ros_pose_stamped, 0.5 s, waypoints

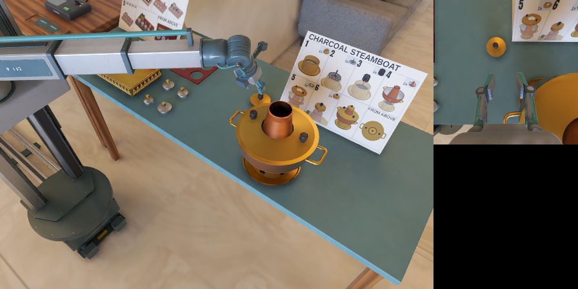R 731 585 193, -1 46 -89, 100 5 1, 42. Base. Camera 1180 -148 936, -41 48 -78, 78 63 -3
pose: {position: {x: 0.7306, y: 0.5847, z: 0.1930}, orientation: {x: -0.667, y: -0.706, z: -0.169, w: 0.169}}
gripper: {position: 0.0421}
base: {forward: 0.0000, left: 0.0000, turn_left: 0.000}

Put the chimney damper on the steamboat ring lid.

pose: {position: {x: 0.6818, y: 0.6947, z: 0.0739}, orientation: {x: -0.800, y: -0.539, z: -0.219, w: 0.148}}
base: {forward: -0.0001, left: 0.0000, turn_left: 0.000}
